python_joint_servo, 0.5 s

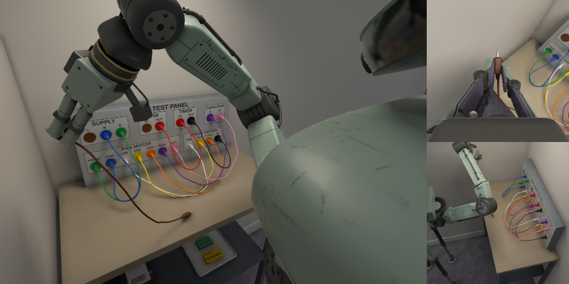R joints 27 114 -41 113 103 -94 50, 541 292 356, 42 50 -76, 77 -64 0, 12. Torso joints 610. Base. Camera 122 272 529, 74 -49 -46, -52 -85 7
arm.servo_j([0.474, 1.993, -0.714, 1.976, 1.799, -1.643, 0.868])
arm.gripper.move(0.012)
torso.move(0.610)
base.move(0.000, 0.000, 0.000)

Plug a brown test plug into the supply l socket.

arm.servo_j([0.344, 1.998, -0.997, 1.704, 1.637, -1.737, 0.959])
arm.gripper.move(0.000)
torso.move(0.612)
